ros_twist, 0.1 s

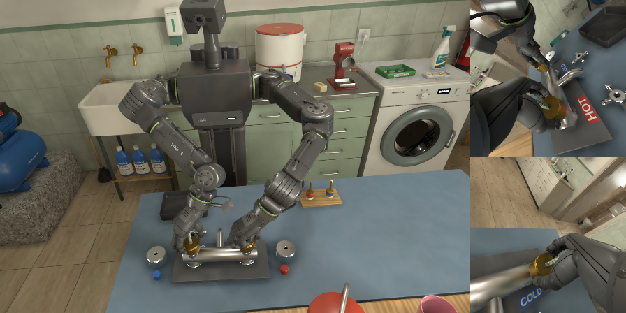R 617 -75 91, 0 0 -100, 62 -79 0, 38, tips 13 13 105, 20 64 105, 5 64 105, -8 34 54, -18 33 48. L 621 77 91, 0 2 -100, -19 98 2, 38, tips 12 -14 104, 20 -65 105, 5 -65 105, -8 -34 53, -18 -33 48. Base. Camera 1136 67 735, -82 -1 -57, 3 100 -6

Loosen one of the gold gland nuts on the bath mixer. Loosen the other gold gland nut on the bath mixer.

right_twist: {linear: {x: 0.003, y: 0.001, z: 0.003}, angular: {x: 0.03, y: -0.03, z: 1.78}}
right_gripper: {position: 0.023}
right_thumb: {thumb_x: 0.000, thumb_y: 0.000, thumb_z: 0.000}
right_index: {index_x: -0.004, index_y: -0.015, index_z: -0.003}
right_middle: {middle_x: 0.000, middle_y: -0.011, middle_z: -0.003}
right_ring: {ring_x: 0.000, ring_y: 0.000, ring_z: 0.000}
right_little: {little_x: -0.004, little_y: -0.002, little_z: -0.015}
left_twist: {linear: {x: -0.005, y: -0.006, z: -0.001}, angular: {x: -0.03, y: 0.01, z: 1.77}}
left_gripper: {position: 0.023}
left_thumb: {thumb_x: 0.000, thumb_y: 0.000, thumb_z: 0.000}
left_index: {index_x: 0.000, index_y: 0.000, index_z: 0.000}
left_middle: {middle_x: 0.000, middle_y: 0.000, middle_z: 0.000}
left_ring: {ring_x: 0.000, ring_y: 0.000, ring_z: -0.011}
left_little: {little_x: -0.002, little_y: -0.001, little_z: -0.010}
cmd_vel: {linear: {x: 0.000, y: 0.000}, angular: {z: 0.00}}
